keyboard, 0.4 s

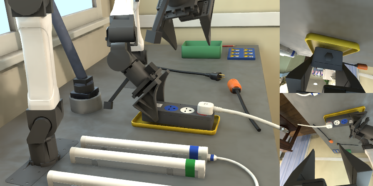R 102 155 705, 40 80 45, -88 18 45, 75. L 27 377 834, 67 70 -24, 33 0 94, 62. Camera 404, -2 35 94, 100 6 0

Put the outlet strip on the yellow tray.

L> f5 x11
